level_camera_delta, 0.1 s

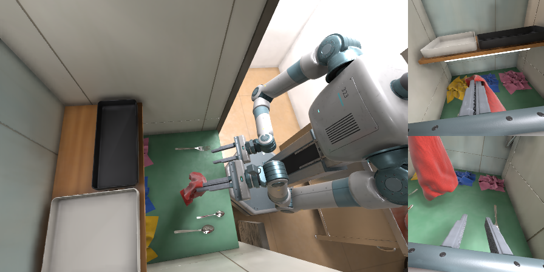R 165 943 305, -84 53 -11, -13 0 99, 46. L 71 720 116, -90 41 -13, -14 0 99, 2. Base. Camera 1850, 11 91 40, 99 -12 0

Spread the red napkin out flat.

R500500500 L500500500500500500499
